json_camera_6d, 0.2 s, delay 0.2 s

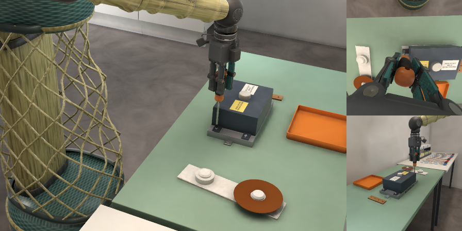R 142 -93 1425, -2 84 55, 66 -39 63, 30. Camera 1701, 3 -84 -54
{"arm": {"position": [0.142, -0.093, 1.425], "rotation": [-0.747, -0.379, 0.546, 0.665, -0.395, 0.635], "gripper": 0.030}}

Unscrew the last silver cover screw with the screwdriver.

{"arm": {"position": [0.141, -0.091, 1.426], "rotation": [-0.245, -0.530, 0.812, 0.969, -0.115, 0.218], "gripper": 0.021}}
